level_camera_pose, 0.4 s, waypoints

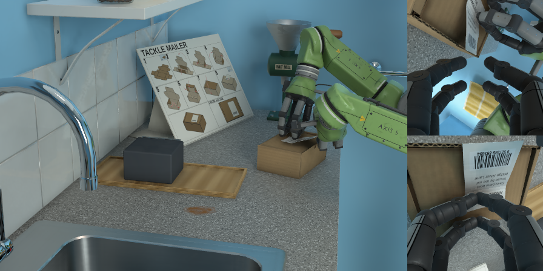R 232 454 1466, -27 91 -32, -46 -41 -79, 0, tips 19 -3 142, 18 7 146, -18 7 146, -18 -3 145. L 306 419 1380, 11 47 87, -13 -86 48, 21, tips 19 19 147, 18 -19 146, -18 -19 147, -18 19 147. Base. Camera 532, 0 30 95, 100 -1 0
R558614617473591468454459421000t500500500i500500500m500500500r500500500 L577605595511547587487414548021t500500500i500500500m500500500r500500500 B500500500

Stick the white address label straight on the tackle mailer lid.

R558613617467590473457460419000t500496504i500499501m500498500r500497502 L576605595511547587487414549022t500499500r500499500
